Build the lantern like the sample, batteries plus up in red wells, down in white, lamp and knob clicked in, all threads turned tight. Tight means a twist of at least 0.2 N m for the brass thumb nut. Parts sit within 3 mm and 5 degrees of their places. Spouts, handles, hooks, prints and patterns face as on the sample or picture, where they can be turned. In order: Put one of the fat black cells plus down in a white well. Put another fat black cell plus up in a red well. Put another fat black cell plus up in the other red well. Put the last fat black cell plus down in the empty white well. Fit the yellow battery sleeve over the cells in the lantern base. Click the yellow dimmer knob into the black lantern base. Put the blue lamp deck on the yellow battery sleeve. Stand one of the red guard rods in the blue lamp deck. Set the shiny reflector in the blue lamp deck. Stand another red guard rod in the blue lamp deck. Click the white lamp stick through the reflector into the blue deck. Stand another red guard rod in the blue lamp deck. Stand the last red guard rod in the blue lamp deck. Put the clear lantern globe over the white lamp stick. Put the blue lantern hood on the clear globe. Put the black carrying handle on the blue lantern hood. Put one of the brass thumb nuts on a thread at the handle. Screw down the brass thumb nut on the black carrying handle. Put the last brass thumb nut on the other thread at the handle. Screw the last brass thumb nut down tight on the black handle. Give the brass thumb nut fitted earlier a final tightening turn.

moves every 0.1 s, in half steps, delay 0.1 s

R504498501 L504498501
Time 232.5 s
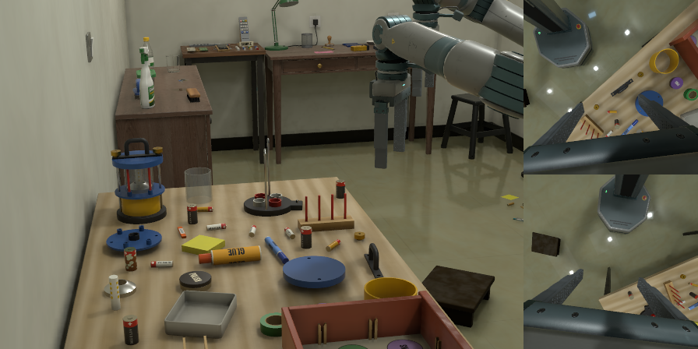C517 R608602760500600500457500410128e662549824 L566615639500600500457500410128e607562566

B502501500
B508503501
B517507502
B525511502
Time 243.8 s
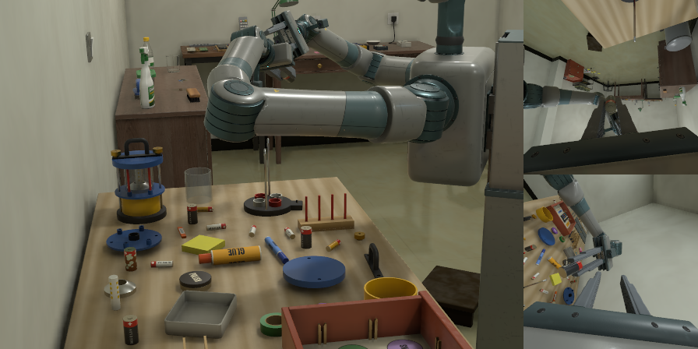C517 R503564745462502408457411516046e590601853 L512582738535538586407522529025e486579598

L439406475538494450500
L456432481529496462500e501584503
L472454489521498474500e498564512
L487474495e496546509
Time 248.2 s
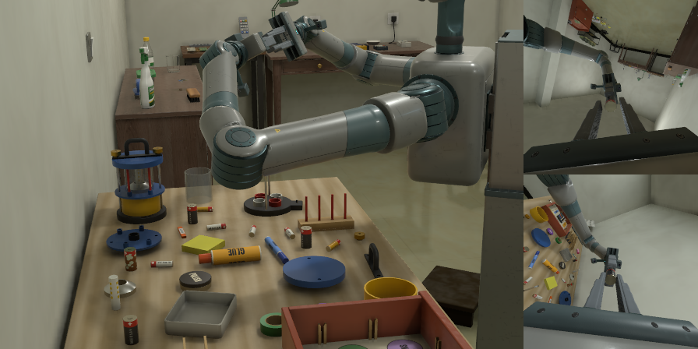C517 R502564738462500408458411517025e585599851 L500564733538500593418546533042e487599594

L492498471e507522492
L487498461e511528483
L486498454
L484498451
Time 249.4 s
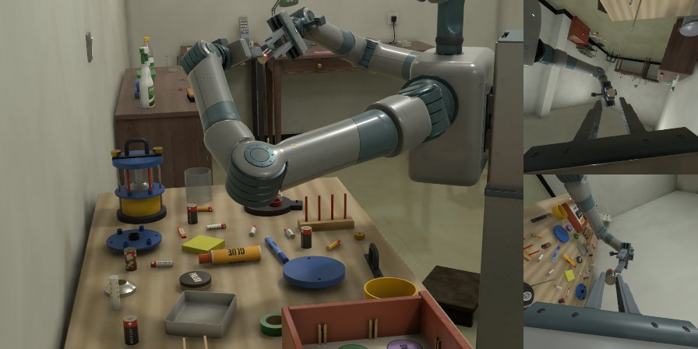C517 R502571736464524410450414498025e584587851 L490569709537513592413540530042e496603581

R507582494575502471500 L452556345466506532500
R508582497576502469500 L450556344466508532500
R507580498577502472500 L449556343464508531500e534470462
R509578499577502472500 L449556343464508531500e533468463
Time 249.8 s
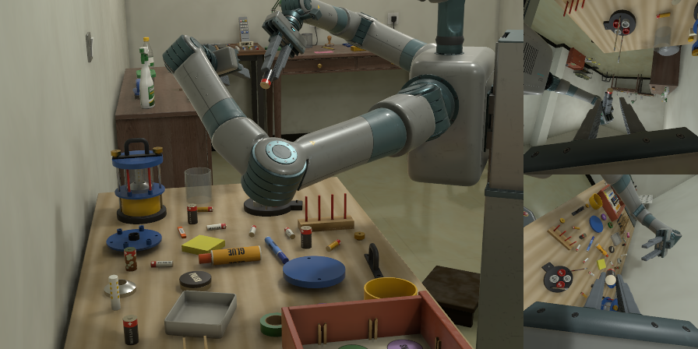C517 R502585734471563428436431466025e576566844 L482578685535535587408529526042e504599570

R510576502577500472500 L449556341464510531500
R512574502575500471500 L451556342464510531500
R510574502573500472500e417420374 L449554341464512531500e518478481
R510580502568500474500e420436373 L449554341463512531500e514478486
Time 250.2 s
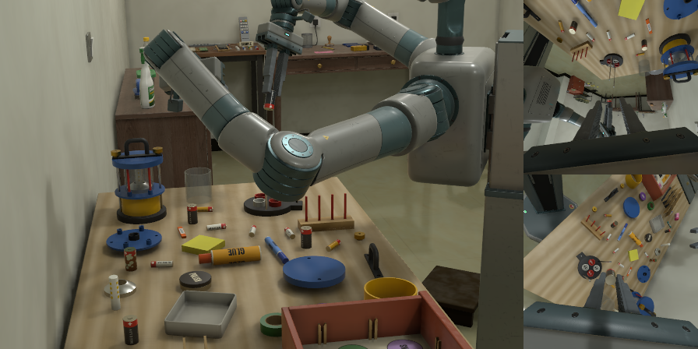C517 R503598734484591461427463443025e564550828 L473587659531555577405517526042e510594564

R509594504557500479500 L447554341463514529500e510480491
R509612504544500485500 L449552341463514529500
R507624505528500489500 L449550348464514527500
R505628504515500495500e462534475 L454546358465514525500e509476493
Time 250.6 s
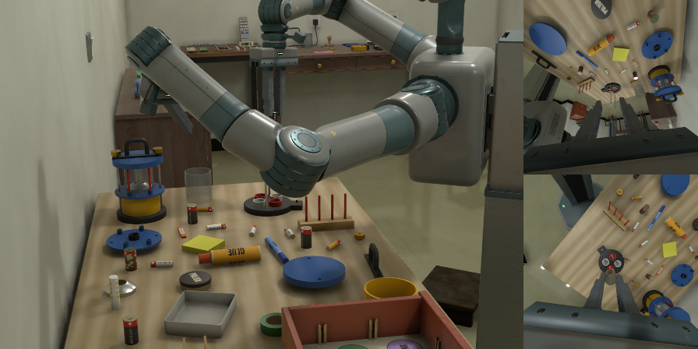C517 R504613734497600494424494435025e551542811 L464596633526573563405507531042e513591561

R504626501e463562490 L458542368468512522500e514460486
R504618501e468564499 L461538374469512520500e520450486
R504612500 L461538374469512520500e517452489
R504604500 L458540370469514520500e515460493
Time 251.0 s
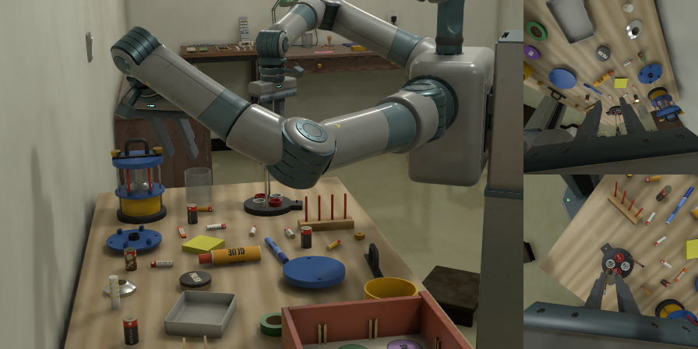C517 R504634734500600500424500435025e545550808 L456604611520586548407501537042e515586559

R504594501 L453544360466514521500e508468497
R504578501 L449546348464516522500e504482500
R504554501 L446546340461518524500e497492503
R502532501 L447552341460518521500e499500504
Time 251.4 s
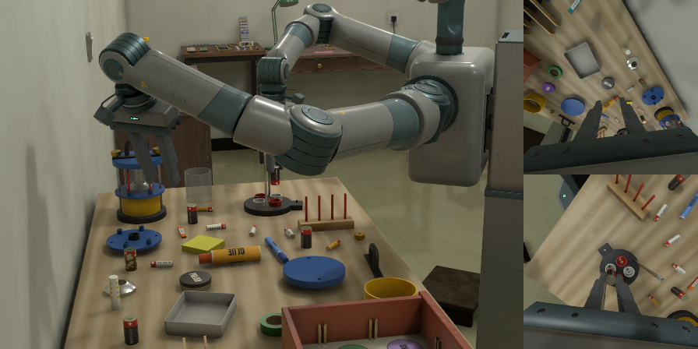C517 R505650734500600500424500435025e541559808 L449611589513594531410498544042e518581557

L449564348461518519500e499502502
R502504501 L454582363464516516500e503514499
L461604384469514514500e507522494
L471624414476510512500
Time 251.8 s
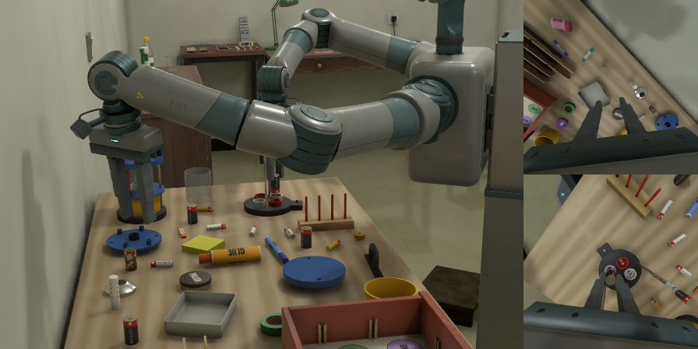C517 R505654734500600500424500435025e540562808 L440621565505599511415498553042e518581557

L479636443484506509500
L489634468
L495618485494502504500
L500594496
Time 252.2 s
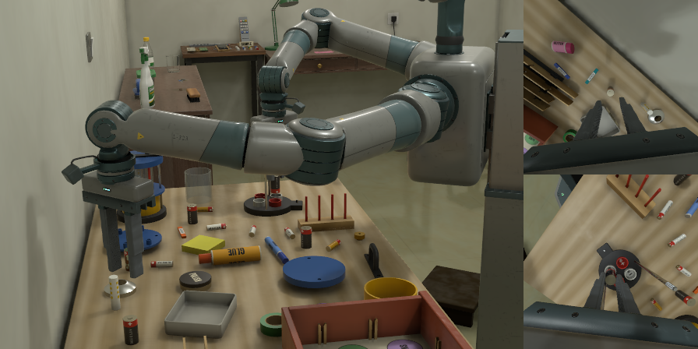C517 R505654734500600500424500435025e540562808 L436642553501600501418500557042e520586555

L502562501
L503536503
L502516501
hold
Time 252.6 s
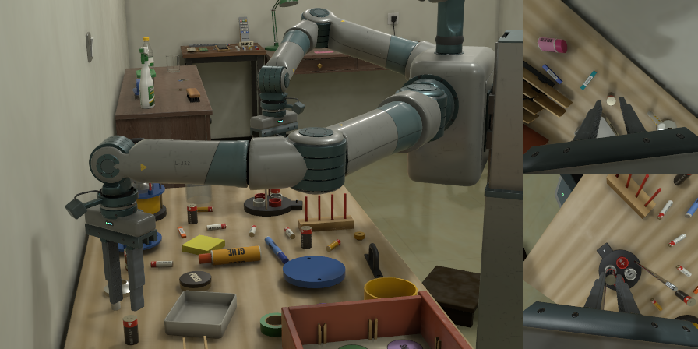C517 R505654734500600500424500435025e540562808 L435655552500600500418500557042e521589554

L502500501
hold
hold
hold
hold
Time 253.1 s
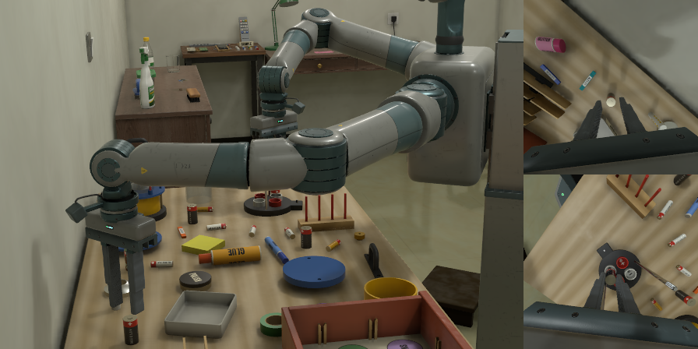C517 R505654734500600500424500435025e540562808 L435656552500600500418500557042e521589554

hold
hold
L503494503
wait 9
R503500503
R504504501
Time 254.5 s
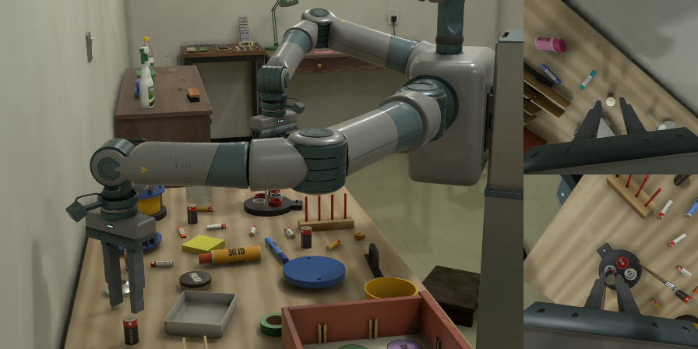C517 R505654734500600500424500435025e540562808 L435656553500600500418500557042e521589554

R504508501
R504510500
R504512501
R504512501
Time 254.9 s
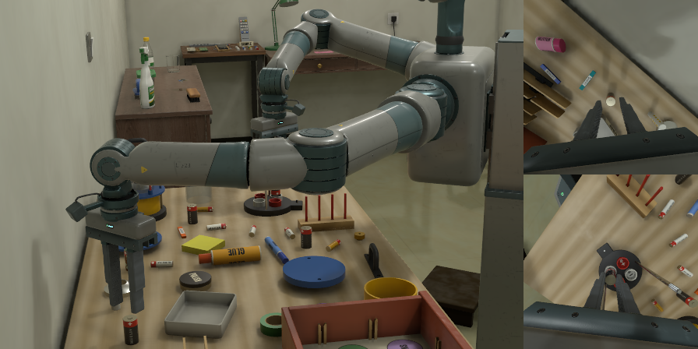C517 R505656734500600500424500435025e540563808 L435656553500600500418500557042e521589554

R504512501
R502512501
R502514501
R502514501
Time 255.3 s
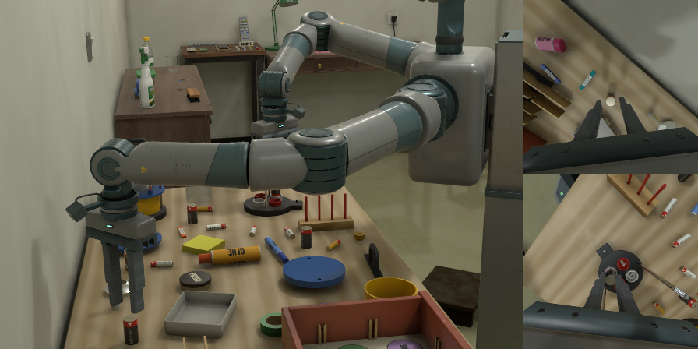C517 R505658734500600500424500435025e540564808 L435656553500600500418500557042e521589554

R502512501
R502512501
R502512501
R502498501
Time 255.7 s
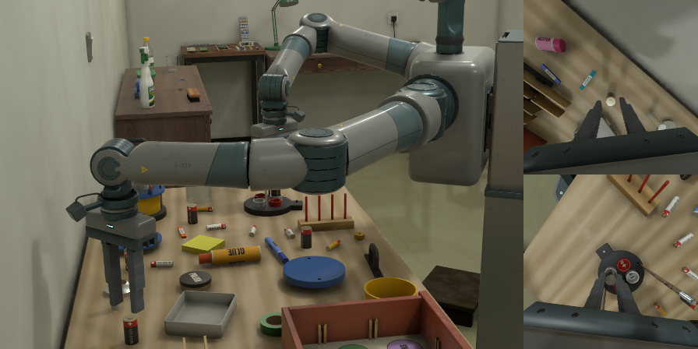C517 R505659734500600500424500435025e539565808 L435656553500600500418500557042e521589554

hold
hold
hold
hold
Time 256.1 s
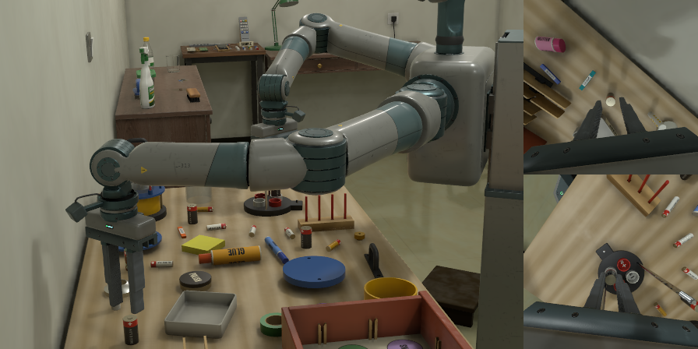C517 R505659734500600500424500435025e539565807 L435656553500600500418500557042e521589554

hold
R503498503500500500510 L505514504
R503498503500500500507 L508532507
L509544505
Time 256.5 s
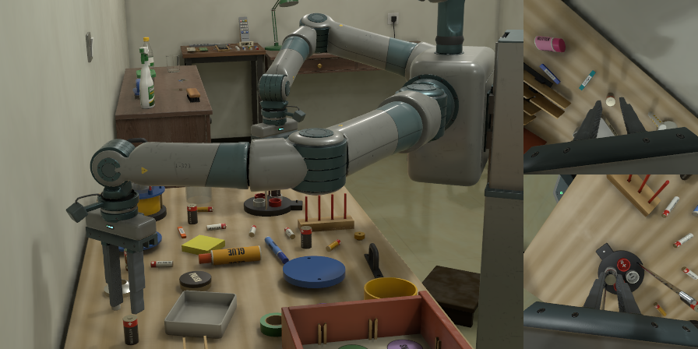C517 R505659734500600500424500435034e539565808 L435657553500600500418500557042e521590554

L507544505
L506530502
L503516503
L502504501
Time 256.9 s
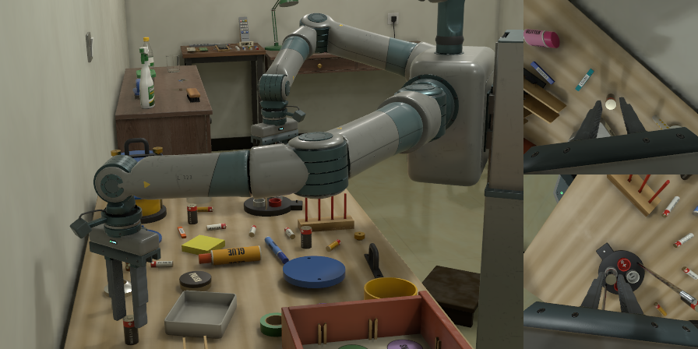C517 R505659734500600500424500435032e539565808 L436664553500600500418500557042e522591554

L502500501500500500460
L502498501500500500460
L502496501500500500473
hold
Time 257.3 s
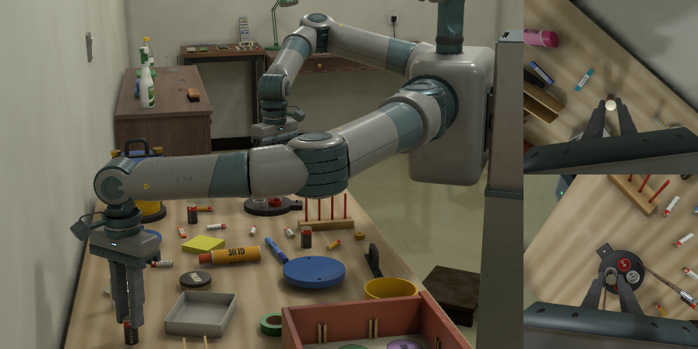C517 R505659734500600500424500435032e539565808 L436664553500600500418500557025e522591554

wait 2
R502486501 L504484501
R502470501 L504466501
R502438501 L504434501
R504408501 L504402501
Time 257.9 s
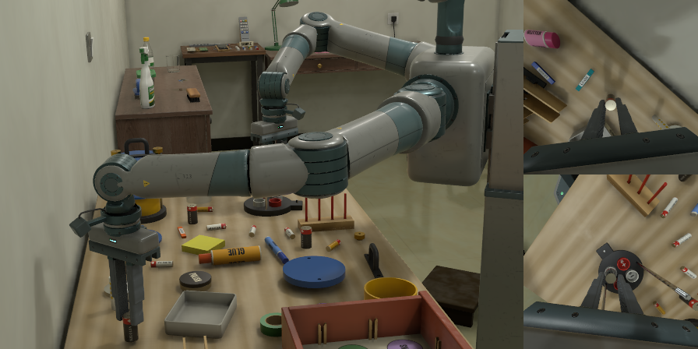C517 R505657734500600500424500435032e540565808 L436662553500600500418500557025e522591554

R504374501 L503368503
R506352502e532418500 L504344501
R510338506e539410500 L505330504
R521336512e547412505 L506326507
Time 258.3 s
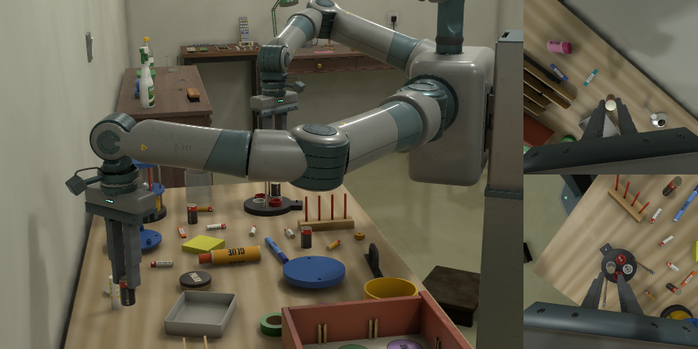C517 R505637734500600500424500435032e543555809 L436641553499600500418500557025e521588554

R542346529e560422523 L512334524
R563364548e572432540 L521350546498502499500e477454521
R591394569e586448565 L535382582498504499500e497458507
R611422585e599464583 L547416612500506500500e512462496
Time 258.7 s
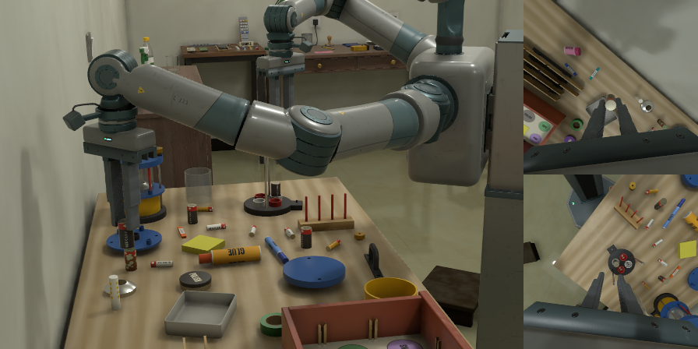C517 R511613739499600500424500435032e553541812 L438616557499600500418500557025e517581557

R626452595e609484595 L558452640500506500500e519478490
R635472601e619500599 L565478655501506498500e512490490
R637486602e623512598 L568494663503506499500e505498498
R633494600e625520593 L567500667503508497500e494496504
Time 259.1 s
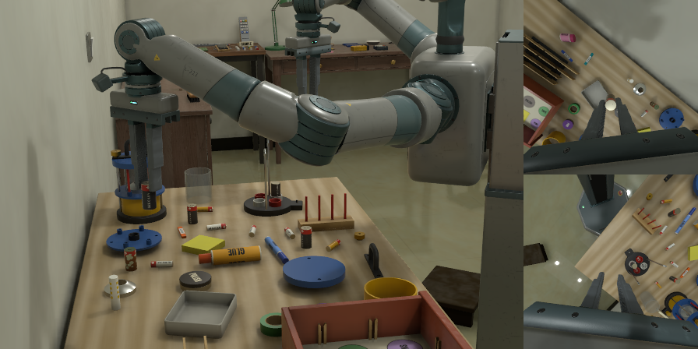C517 R531605754499600500424499435032e571537826 L446607579499600498420500560025e520577556

R615508587e609528580 L569502668503508497500
R592520567e585532563 L568502669503508497500
R558530544e549530540 L569502668503508499500
R532530523 L567502667503508499500
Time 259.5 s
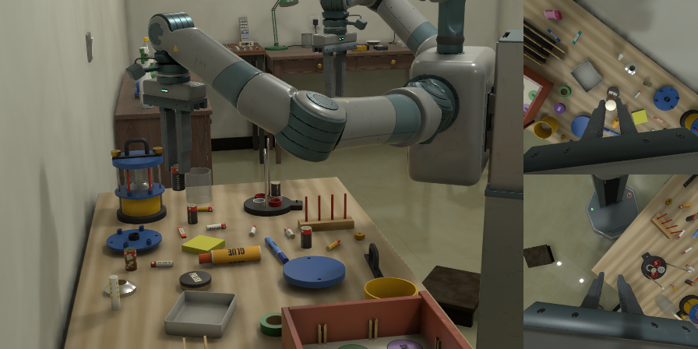C517 R549606767499600500424499435032e590540840 L457607605499600499423500563025e519575557

R514522509 L567502667503508499500
L568502669
L570502670503506497500e438460568
L570500670503508497500e433456581
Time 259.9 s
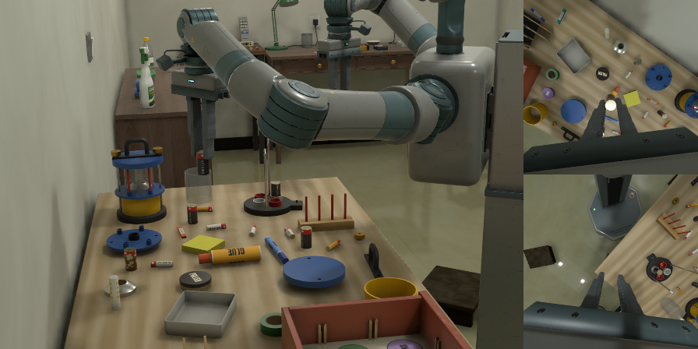C517 R551610769500600500424500435032e593543843 L467608631498600499425500566025e512571564

L570500670501508498500e431450591
L570502670501508498500e428452603
L570502670503508499500e430448615
L570502670e433450624
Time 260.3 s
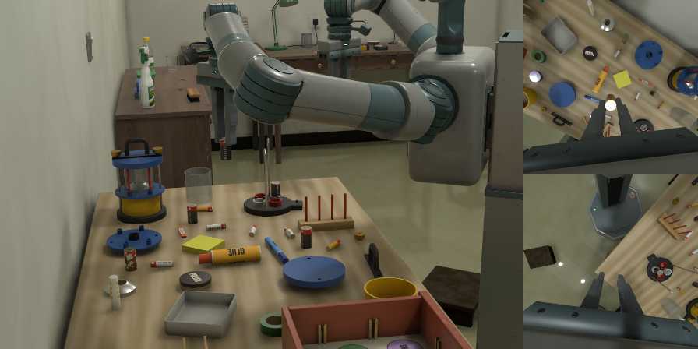C517 R551610769500600500424500435032e593543843 L478608658499600498428500569025e501563578

L570500670503506497500e437450637
R503500499 L571502668503506499500e442452647
L570502670501508498500e447456655
L568502669503508499500e455460663
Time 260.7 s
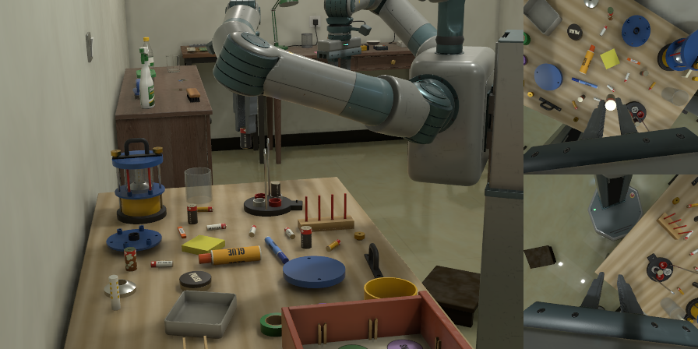C517 R551610769500600500424500435032e593543843 L488608684499600499431500572025e492555598

L569508668503508499500e464468668
L566518662503508499500e472478667
L559546642e475500649
L549576617503504499500e476524624
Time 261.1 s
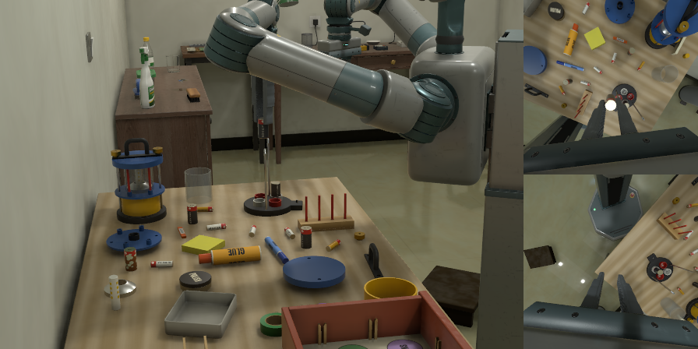C517 R551610769500600500424500435032e593543843 L499610711499600499434500575025e486548625

L534616579e473554588
L521644546503502497500e470578557
L509660521e469592531
L504658506e472594522
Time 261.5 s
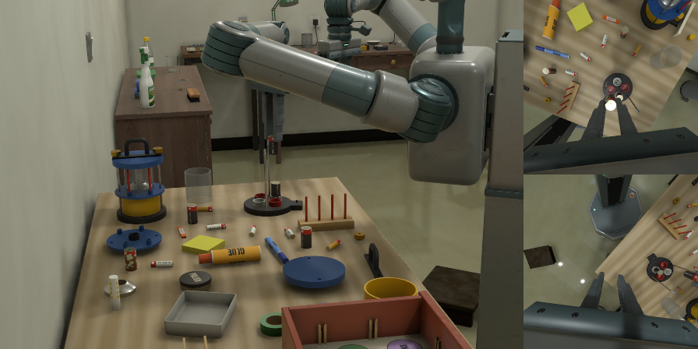C517 R551610769500600500424500435032e593543843 L504628723499600499435500576025e482553642

L503640499
L505612498
L503578497
L503548499
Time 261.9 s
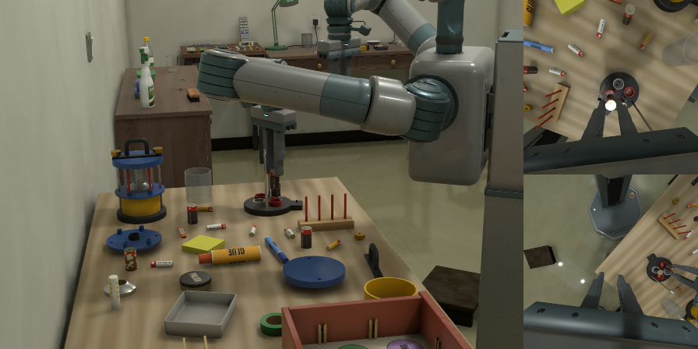C517 R551610769500600500424500435032e593543843 L504650724500600500435500576025e478567645

L501524498
hold
hold
hold
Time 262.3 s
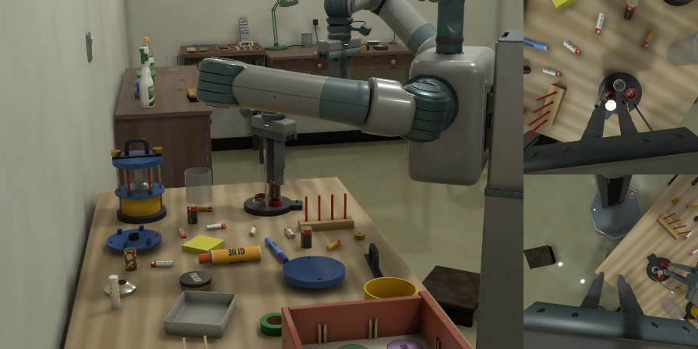C517 R551610769500600500424500435032e593543843 L504654724500600500435500576025e477571645

L503498499
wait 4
R501498496 L501500496
hold
hold
hold
L501498498
hold
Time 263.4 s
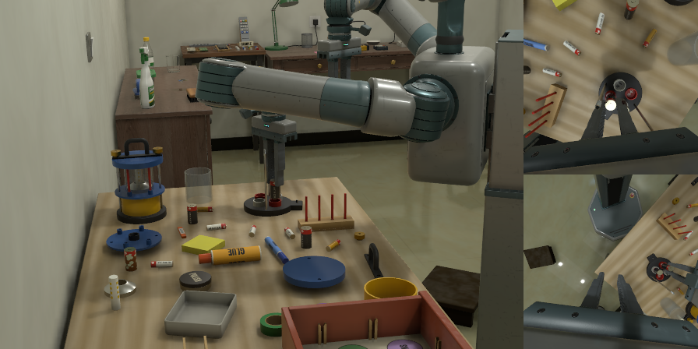C517 R551610769500600500424500435032e593543842 L504655724500600500435500576025e477572645

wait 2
L501500498
L501504498
L501508496
L501510496
L501512496
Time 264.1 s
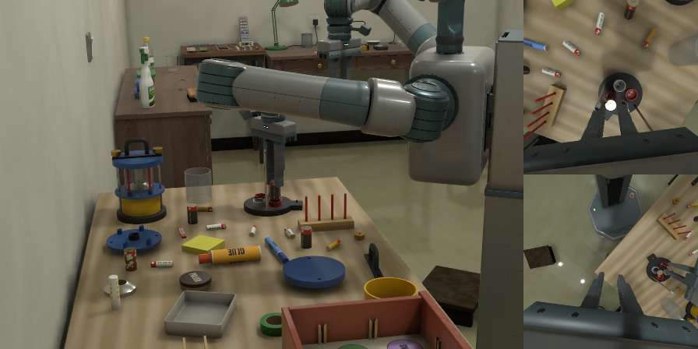C517 R551610769500600500424500435032e593543842 L504656724500600500435500576025e477572645

L501512498
L501514498
L500512500
L501512498
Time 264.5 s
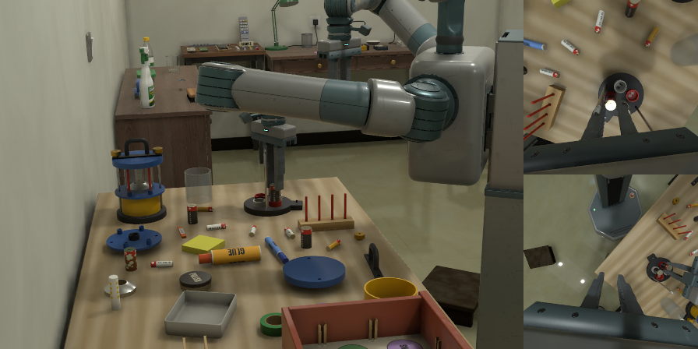C517 R551610769500600500424500435032e593543842 L504658723500600500435500576025e477574645

L501512498
L501512498
L503512499
L503510499
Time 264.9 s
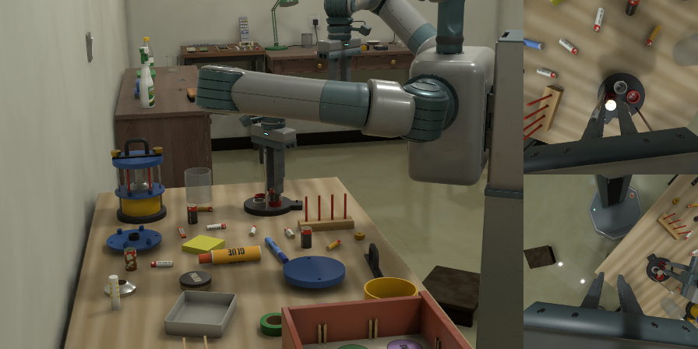C517 R551610769500600500424500435032e593543842 L504660724500600500435500576025e477575645

L501498498
hold
hold
hold
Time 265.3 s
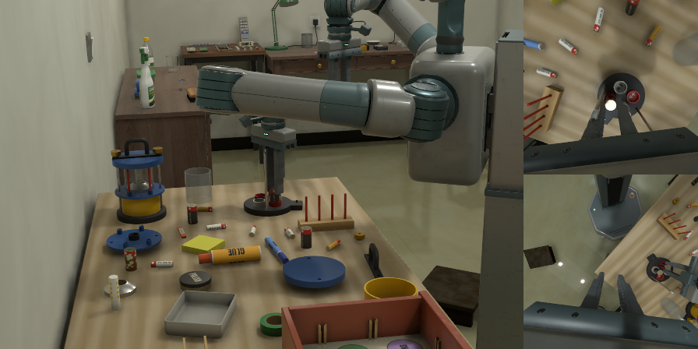C517 R551610769500600500424500435032e593543842 L504660724500600500435500576025e477575645

hold
hold
L503498499499500502510
L503498499499500502506
hold
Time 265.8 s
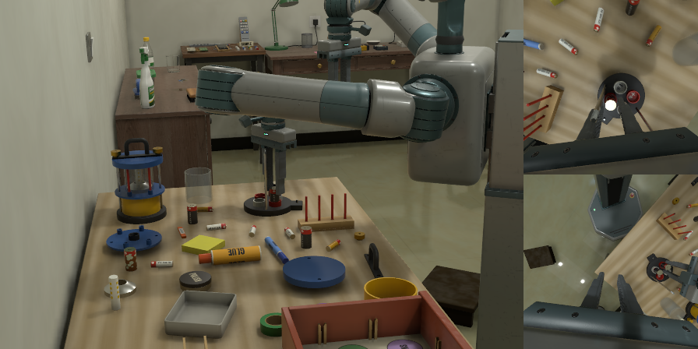C517 R551610769500600500424500435032e593543842 L504660724500600500435500576035e477575645

hold
L501496498
L501488498
L501472498
L501444498
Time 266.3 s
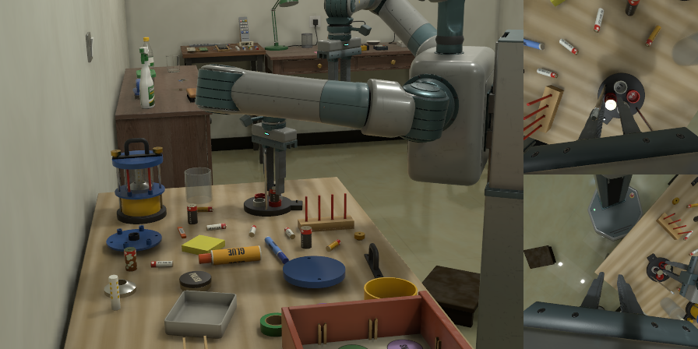C517 R551610769500600500424500435032e593543842 L504660724499600500435500576031e477575646

L503416499
L503386499
L503368497e518422487
L503354499e522414487
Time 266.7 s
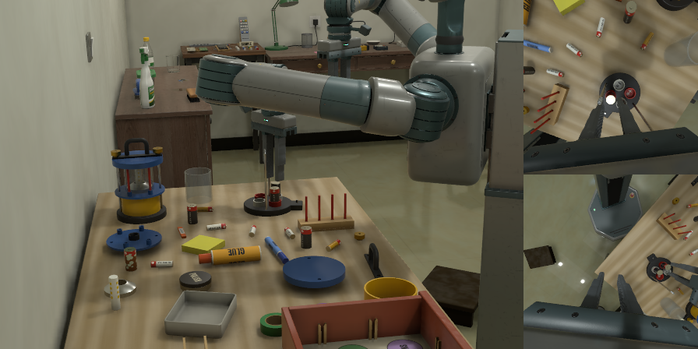C517 R551610769500600500424500435032e593543842 L504649724499600500435500576031e478569644

L503348499e526414488
L504352500e526422493
L504366500e524432492
L503400499e519450496
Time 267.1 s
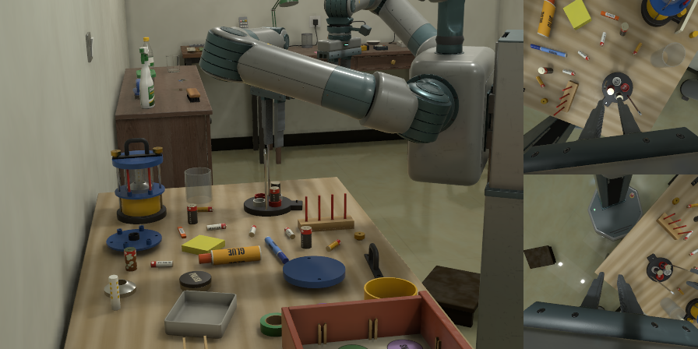C517 R551610769500600500424500435032e593543842 L504625724499600500435499576031e482555642

L503440499
L501480496
L501502498
L501510498
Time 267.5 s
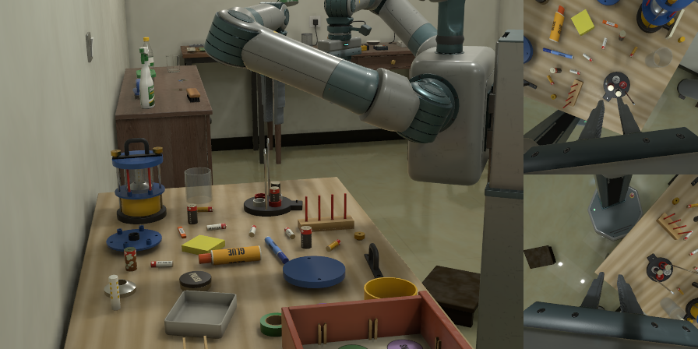C517 R551610769500600500424500435032e593543842 L504613724499600500435500576031e484548642

hold
hold
hold
hold
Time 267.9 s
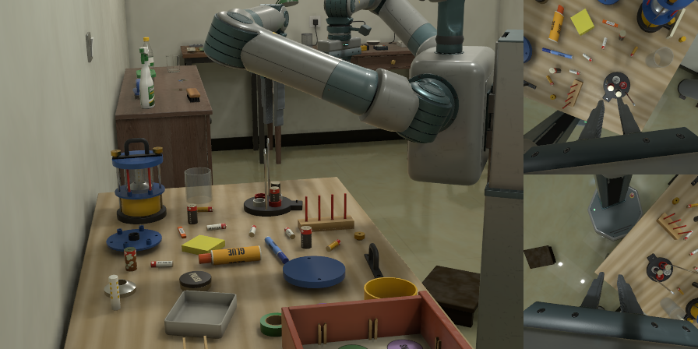C517 R551610769500600500424500435032e592543842 L504614724499600500435500576031e484549642

B500499503
B499496511
B498492521
B498489532
B498485542
